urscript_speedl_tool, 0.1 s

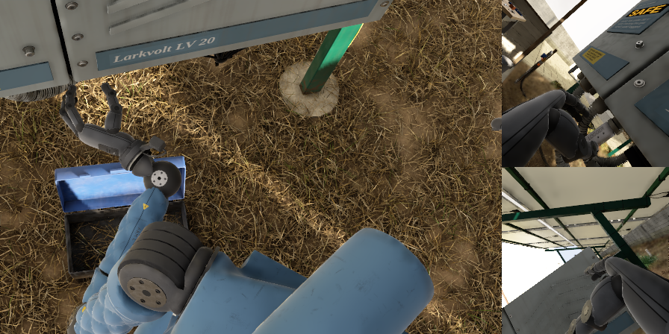R 474 673 375, -96 11 27, 22 -32 92, 96, tips 17 -13 122, 29 106 123, 6 107 125, -18 107 121. L -128 1100 518, -23 -1 97, 97 0 23, 46, tips 17 -18 123, 26 -79 125, 6 -82 125, -16 -82 121. Camera 2145, 16 93 32, 99 -17 0

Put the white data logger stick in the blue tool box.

speedl(in_tool([0.000, 0.000, -0.001, 0.00, 0.00, 0.00]), a=5) # right
rq_move(0) # right
set_thumb([0.000, 0.000, 0.000]) # right
set_index([0.000, 0.000, 0.000]) # right
set_middle([0.000, 0.000, 0.000]) # right
set_ring([0.000, 0.000, 0.000]) # right
speedl(in_tool([-0.001, 0.006, 0.106, 0.09, 0.00, 0.01]), a=5) # left
rq_move(117) # left
set_thumb([0.000, 0.000, 0.000]) # left
set_index([0.000, 0.000, 0.000]) # left
set_middle([0.000, 0.000, 0.000]) # left
set_ring([0.000, 0.000, 0.000]) # left
